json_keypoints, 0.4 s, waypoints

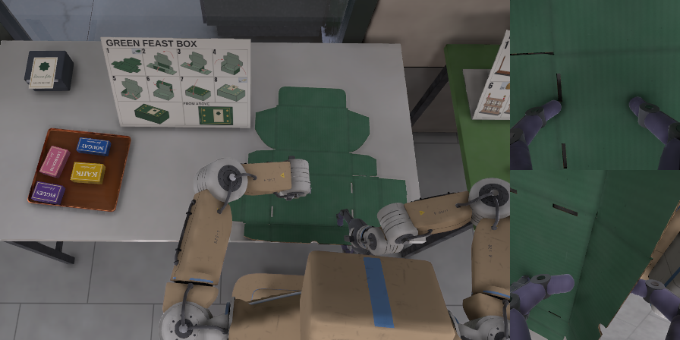R 304 -81 42, 25 27 -93, -93 -21 -31, 47, tips 0 -29 130, 0 35 132. L 432 77 18, 23 0 -97, 1 -100 0, 76, tips 0 46 146, 0 -46 146. Base. Camera 29 160 1297, 34 1 -94, 5 -100 1
{"right": {"points": [273.7, -112.9, 153.2, 335.0, -73.6, 52.1, 273.3, -87.7, 31.2], "thumb": [0.0, -28.7, 129.8], "index": [0.0, 34.6, 132.5]}, "left": {"points": [403.9, 76.9, 134.8, 432.0, 29.0, 18.1, 431.5, 124.8, 18.0], "thumb": [0.0, 46.4, 146.0], "index": [0.0, -46.1, 146.4]}, "base": [0.0, 0.0, 0.000]}

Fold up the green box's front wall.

{"right": {"points": [329.5, -110.0, 174.0, 384.9, -90.2, 66.9, 339.9, -88.0, 54.2], "thumb": [0.0, -28.2, 130.1], "index": [0.0, 23.1, 128.0]}, "left": {"points": [403.3, 77.8, 124.0, 430.0, 28.4, 7.6, 430.9, 124.3, 6.6], "thumb": [0.0, 48.7, 146.6], "index": [0.0, -42.9, 147.5]}, "base": [0.3, -0.2, 0.001]}
